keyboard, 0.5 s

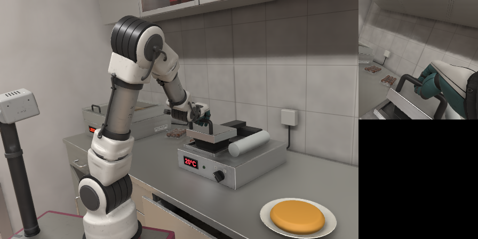R 55 342 1236, 9 82 57, 49 -53 69, 0, tips 16 46 122, 20 56 125, 4 43 122, -13 47 122. Camera 551, -2 25 97, 100 9 0

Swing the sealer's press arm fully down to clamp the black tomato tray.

> a3 f15 s3 thumb -1 -2 2 index -1 -2 -1
